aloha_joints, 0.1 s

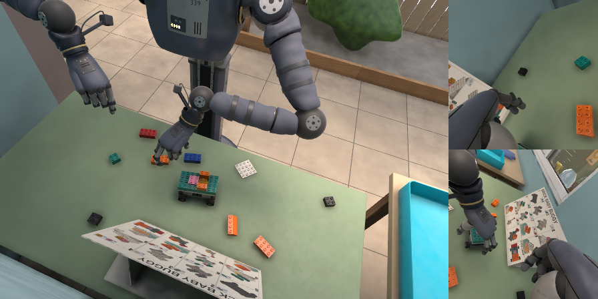R joints 95 64 -93 136 80 -54 21, 398 -130 334, 1 0 -100, 57 82 1, 28, tips 15 17 124, 15 76 126, 7 44 74, -10 40 66, -21 39 60. L joints 43 38 -82 129 17 -73 55, 372 36 141, 1 1 -100, -82 57 -1, 88, tips 15 5 124, 24 -98 126, 6 -98 125, -10 -40 66, -21 -39 60. Torso joints 757. Base. Camera 831 290 883, -58 -11 -81, -29 96 8
[0.745, 0.668, -1.424, 2.258, 0.305, -1.277, 0.954, 0.92, 0.015, 0.005, 0.124, 0.024, -0.098, 0.126, 0.006, -0.098, 0.125, -0.010, -0.040, 0.066, -0.021, -0.039, 0.060, 1.653, 1.116, -1.619, 2.370, 1.391, -0.945, 0.363, 0.29, 0.015, 0.017, 0.124, 0.015, 0.076, 0.126, 0.007, 0.044, 0.074, -0.010, 0.040, 0.066, -0.021, 0.039, 0.060, 0.757, 0.000, 0.000, 0.000]

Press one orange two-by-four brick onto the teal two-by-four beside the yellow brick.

[0.770, 0.618, -1.463, 2.229, 0.353, -1.214, 0.845, 0.92, 0.015, 0.005, 0.124, 0.024, -0.098, 0.126, 0.006, -0.099, 0.125, -0.010, -0.040, 0.066, -0.021, -0.039, 0.059, 1.653, 1.116, -1.619, 2.370, 1.391, -0.945, 0.363, 0.30, 0.015, 0.016, 0.124, 0.015, 0.077, 0.126, 0.007, 0.044, 0.074, -0.010, 0.040, 0.066, -0.021, 0.039, 0.059, 0.757, 0.000, 0.000, 0.000]
